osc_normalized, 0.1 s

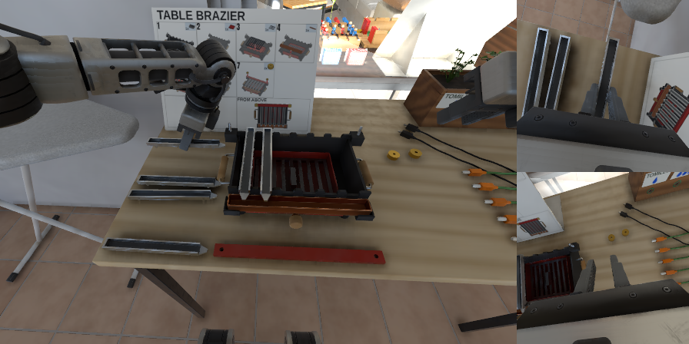R 413 -300 209, 57 -1 -82, -2 -100 0, 28. L 524 186 53, 1 47 -88, 100 -3 0, 20. Base. Head 1 49. Camera 118 2 408, 66 1 -75, 2 -100 0

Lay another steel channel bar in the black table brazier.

[0.000, 0.000, 0.000, 0.000, 0.000, 0.000, 0.50, -0.004, -0.001, 0.100, 0.000, 0.000, 0.000, 1.00, 0.000, 0.000, 0.000, 0.000, 0.000]
